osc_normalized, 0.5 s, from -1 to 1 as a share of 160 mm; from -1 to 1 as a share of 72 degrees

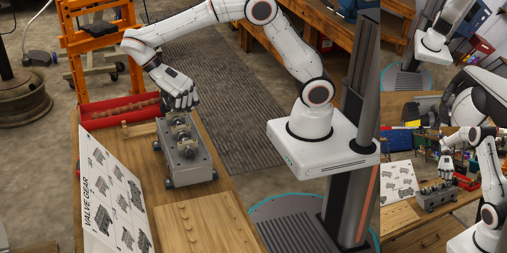R 518 -91 152, -1 -1 -100, -81 58 0, 0, tips 23 54 155, 26 78 158, 9 64 90, -14 61 79, -31 59 72. Base. Camera 758 1172 958, -17 -81 -56, -97 24 -5

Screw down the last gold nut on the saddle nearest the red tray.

[0.001, -0.002, -0.001, 0.003, 0.002, -0.177, 1.00, 0.000, 0.000, 0.000, 0.000, 0.000, 0.000, 0.000, 0.000, 0.000, 0.000, 0.000, 0.000, 0.000, 0.000, 0.000, 0.000, 0.000, 0.000]
